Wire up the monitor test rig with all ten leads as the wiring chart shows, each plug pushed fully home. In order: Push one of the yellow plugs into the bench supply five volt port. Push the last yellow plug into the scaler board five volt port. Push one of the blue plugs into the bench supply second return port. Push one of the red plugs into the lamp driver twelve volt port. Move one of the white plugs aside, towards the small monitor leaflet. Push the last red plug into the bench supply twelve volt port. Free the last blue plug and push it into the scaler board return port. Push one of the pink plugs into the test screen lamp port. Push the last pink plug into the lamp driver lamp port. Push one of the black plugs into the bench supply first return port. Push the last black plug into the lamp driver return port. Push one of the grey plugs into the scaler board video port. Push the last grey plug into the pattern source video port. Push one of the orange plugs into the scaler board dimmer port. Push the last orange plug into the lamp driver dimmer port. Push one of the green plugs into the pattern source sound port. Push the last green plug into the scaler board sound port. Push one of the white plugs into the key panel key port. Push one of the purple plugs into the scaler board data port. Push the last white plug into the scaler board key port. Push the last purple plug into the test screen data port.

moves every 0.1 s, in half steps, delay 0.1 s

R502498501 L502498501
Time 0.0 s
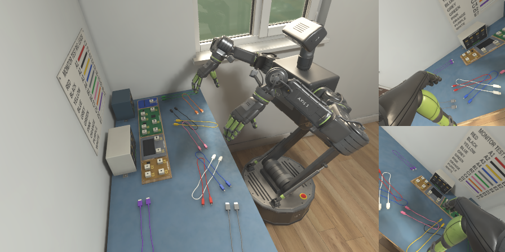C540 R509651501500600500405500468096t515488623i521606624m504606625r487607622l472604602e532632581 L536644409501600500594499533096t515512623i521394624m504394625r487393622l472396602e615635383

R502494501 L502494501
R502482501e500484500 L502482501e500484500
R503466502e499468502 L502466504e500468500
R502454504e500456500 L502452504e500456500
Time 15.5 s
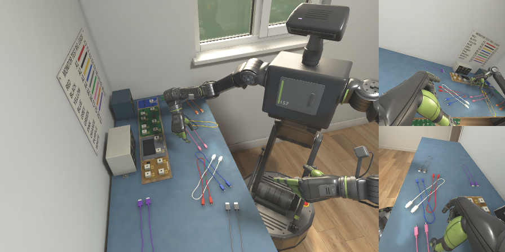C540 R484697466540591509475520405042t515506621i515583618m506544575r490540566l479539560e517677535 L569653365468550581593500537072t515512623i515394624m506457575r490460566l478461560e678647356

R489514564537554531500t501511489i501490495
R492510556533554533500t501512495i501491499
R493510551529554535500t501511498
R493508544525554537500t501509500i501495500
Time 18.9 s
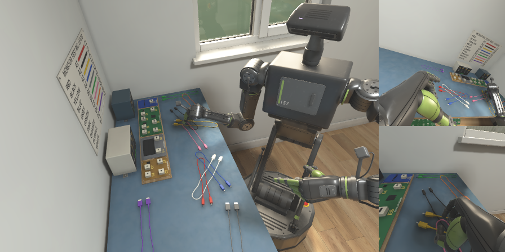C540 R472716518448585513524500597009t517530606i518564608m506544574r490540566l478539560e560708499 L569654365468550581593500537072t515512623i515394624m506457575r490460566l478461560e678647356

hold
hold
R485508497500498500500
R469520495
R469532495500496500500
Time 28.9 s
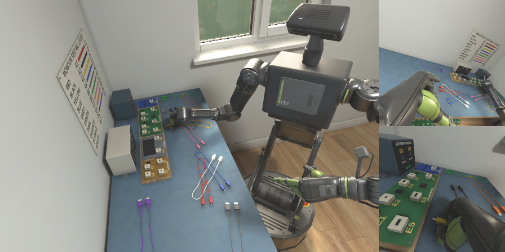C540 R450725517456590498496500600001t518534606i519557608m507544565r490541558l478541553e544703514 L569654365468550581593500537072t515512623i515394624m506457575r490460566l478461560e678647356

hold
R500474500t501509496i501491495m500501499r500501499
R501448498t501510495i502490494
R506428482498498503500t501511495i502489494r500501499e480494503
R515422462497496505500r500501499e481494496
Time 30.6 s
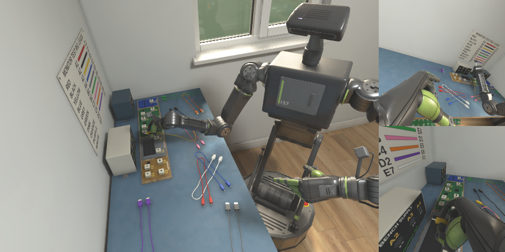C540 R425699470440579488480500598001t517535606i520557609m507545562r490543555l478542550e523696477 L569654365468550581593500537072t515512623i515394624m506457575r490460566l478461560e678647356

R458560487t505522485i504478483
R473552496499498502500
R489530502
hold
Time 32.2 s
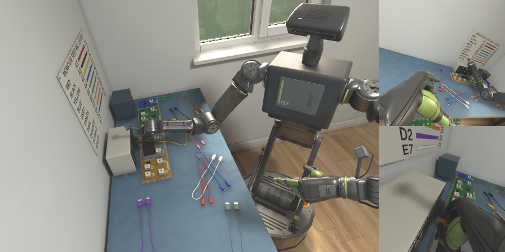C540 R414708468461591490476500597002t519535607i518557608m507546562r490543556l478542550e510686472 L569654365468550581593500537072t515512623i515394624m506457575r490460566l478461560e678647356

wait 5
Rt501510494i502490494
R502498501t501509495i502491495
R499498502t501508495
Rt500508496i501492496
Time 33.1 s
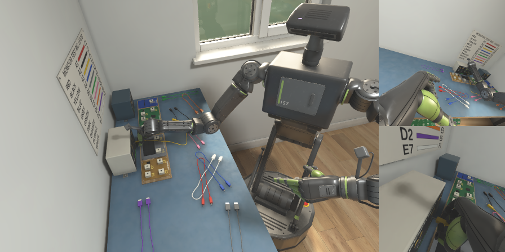C540 R414708468461592490476500597002t519535606i519557608m507546562r490543556l478542550e510685472 L569654365468550581593500537072t515512623i515394624m506457575r490460566l478461560e678647356

R497498500
R496498499t500507496
R496496499
Rt502508496i502492495
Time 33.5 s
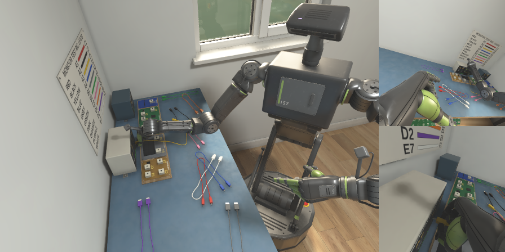C540 R413708468461592490476500597002t518534606i518557609m507546562r490543556l478542550e509685472 L569654365468550581593500537072t515512623i515394624m506457575r490460566l478461560e678647356

Rt502509495i502491494
Rt502511495i502489494
R500498500t502513493i502488492
R504498501t502514493i503486492
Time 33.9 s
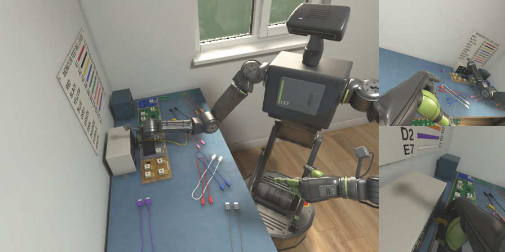C540 R413708468461592490476500597002t518534606i518557608m507546562r490543556l478542550e509685472 L569654365468550581593500537072t515512623i515394624m506457575r490460566l478461560e678647356

R508498503t502515492i502485490
R508498503t502513494i499487492
Rt502508496i501491494
Rt502506497i500493495
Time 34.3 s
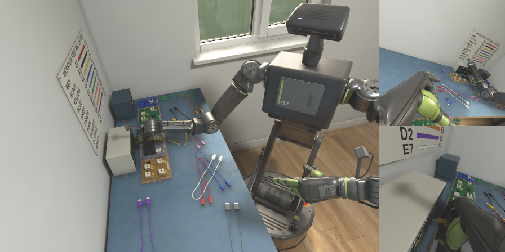C540 R414708468461591490476500597001t518535606i521557609m507546562r490543556l478542550e510686473 L569654365468550581593500537072t515512623i515394624m506457575r490460566l478461560e678647356

hold
Ri500493496
hold
hold
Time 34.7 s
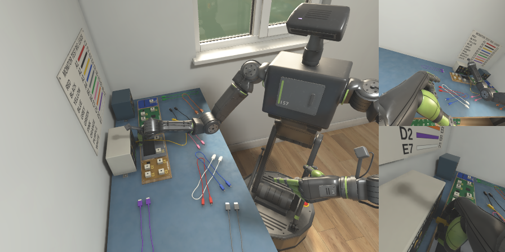C540 R414708468461591490476500597002t519534606i518557608m507546562r490543556l478542550e510686473 L569654365468550581593500537072t515512623i515394624m506457575r490460566l478461560e678647356

R500498503
R499500502
R499500502
R497498500
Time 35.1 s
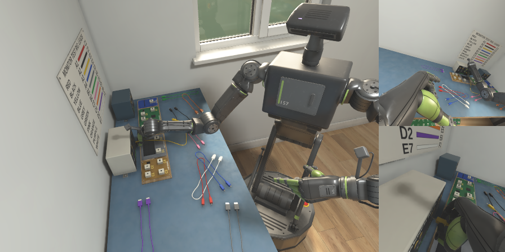C540 R414709469461592490476500597002t519534606i518557608m507546562r490543556l478542550e510686473 L569654365468550581593500537072t515512623i515394624m506457575r490460566l478461560e678647356

R496496499
R496496499
Rt501508497
Rt502509496i502491495
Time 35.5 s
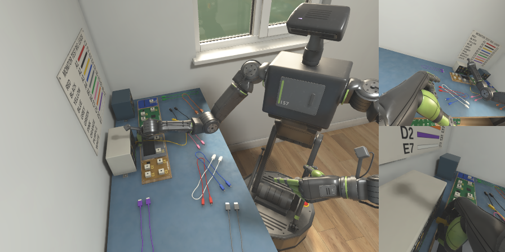C540 R413709469461592490476500597002t518534606i518557608m507546562r490543556l478542550e509685472 L569654365468550581593500537072t515512623i515394624m506457575r490460566l478461560e678647356

R497498500t502511495i502490494
Rt502512494i503488493
Rt502514493i503486492
R502496501t502515492i503486491
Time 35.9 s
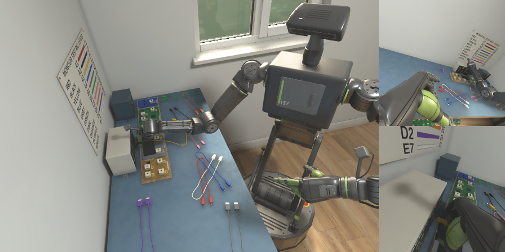C540 R413709469461592490476500597002t518534606i518557608m507546562r490543556l478542550e509685472 L569654365468550581593500537072t515512623i515394624m506457575r490460566l478461560e678647356

R506498502
hold
Rt502512494i502489493
R503496502t501507497i501493496
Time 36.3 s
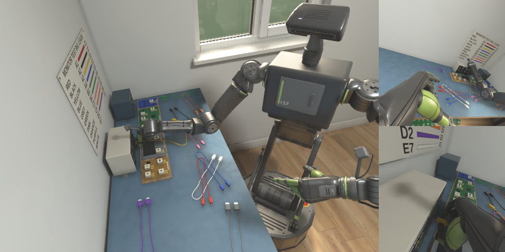C540 R413709468461591490476500597002t518534606i519557608m507546562r490543556l478542550e510685473 L569654365468550581593500537072t515512623i515394624m506457575r490460566l478461560e678647356

hold
hold
hold
R502494501
R502490501
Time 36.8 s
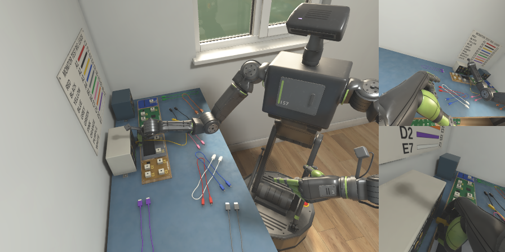C540 R413709469461592490476500597002t518534606i518557608m507546562r490543556l478542550e510685473 L569654365468550581593500537072t515512623i515394624m506457575r490460566l478461560e678647356

hold
R499494502
R496496499
R494496498
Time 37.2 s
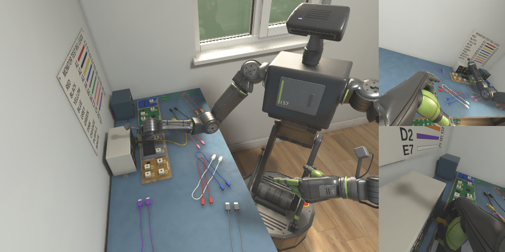C540 R413708469461592490476500597002t518534606i518557608m507546562r490543556l478542550e510685473 L569654365468550581593500537072t515512623i515394624m506457575r490460566l478461560e678647356

hold
Rt501508496
Rt501509495i502491495
Rt501511494i502490494
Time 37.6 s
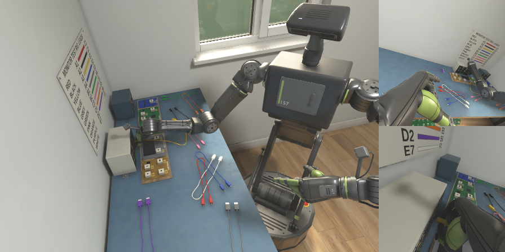C540 R413708469461592490476500597002t518534606i519557608m507546562r490543556l478542550e509684472 L569654365468550581593500537072t515512623i515394624m506457575r490460566l478461560e678647356

Rt502514492i503487492m500499501
R497498498500502500500t503521487i504481486l500499501
R493498495500504500500t503523485i505479484
R491496496500506500500i505478484
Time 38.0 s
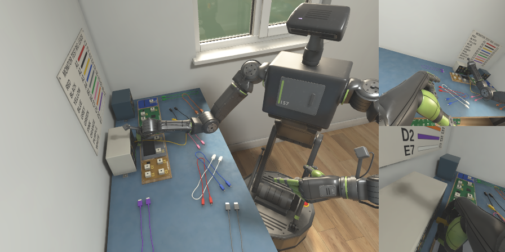C540 R412708468461592491477500597001t518535606i518557608m507545563r490543556l478542551e509684472 L569654365468550581593500537072t515512623i515394624m506457575r490460566l478461560e678647356

R488496496500506500500
R486496495499506502500t503523485
R485494497499504502500
R485494497
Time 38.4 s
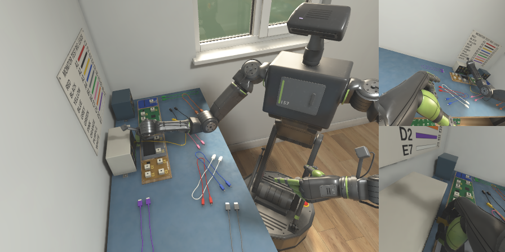C540 R411708468461592492482501598001t517535606i518557608m507545563r490543556l478541551e506681470 L569653365468550581593500537072t515512623i515394624m506457575r490460566l478461560e678647356

R485494497499502502500
hold
hold
hold
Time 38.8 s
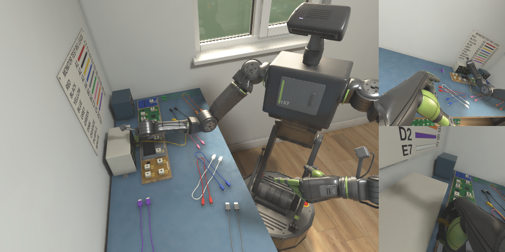C540 R410708468461592493484501599001t516535606i518557608m507545563r490543556l478541551e506680469 L569654365468550581593500537072t515512623i515394624m506457575r490460566l478461560e678647356

R491492499500502507500
R491492499498504513500
R492490497498502506500
R492488497502500494500
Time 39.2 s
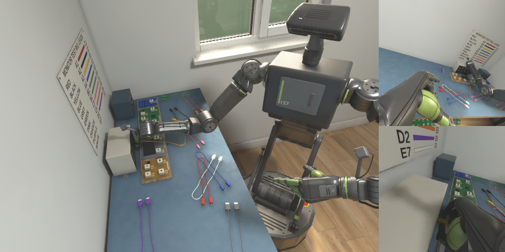C540 R410708467457590493485501599001t516535606i518557609m507545563r490543556l478541551e506681469 L569654365468550581593500537072t515512623i515394624m506457575r490460566l478461560e678647356

R494486498503500485500
R495484497503500485500
R494488498501500496500
R494490498499500509500
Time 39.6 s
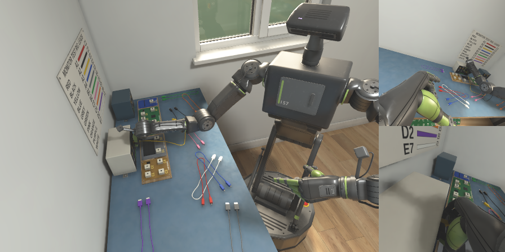C540 R410708468465594495486500599000t516535607i518557609m507545563r490543556l478541551e503676468 L569654365468550581593500537072t515512623i515394624m506457575r490460566l478461560e678647356

Rt507523484l501501500
hold
hold
R492490497497498508500
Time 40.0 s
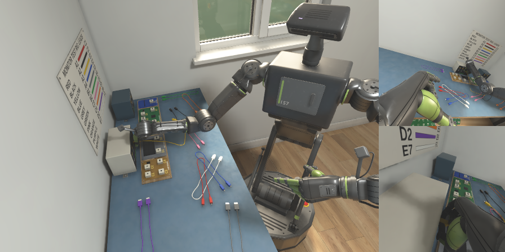C540 R410708467462592495486500599000t516536607i518557609m507545563r490543556l478542551e504678468 L569654365468550581593500537072t515512623i515394624m506457575r490460566l478461560e678647356

R492490497497498515500
R492490497496500512500
R493490500498500506500
R496490499500494503500
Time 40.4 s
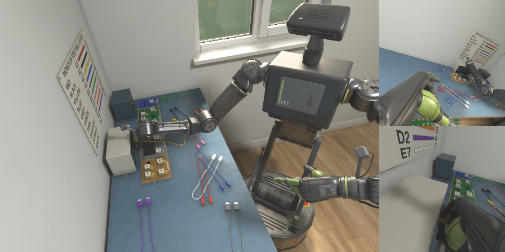C540 R410708467457590493486501599000t516535607i518557609m507545563r490543556l478542551e506681469 L569654365468550581593500537072t515512623i515394624m506457575r490460566l478461560e678647356

R500490500500490503500
R506492502499488502500
R508492503499488502500
R509490501500492500500
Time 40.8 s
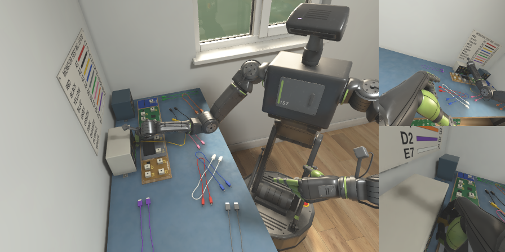C540 R410708467457589490479501598000t518535607i519557609m507545563r490543556l478542551e508683471 L568654365468550581593500537072t515512623i515394624m506457575r490460566l478461560e678647356

R507490500500496500500
hold
hold
R506492499t502513493i502488493
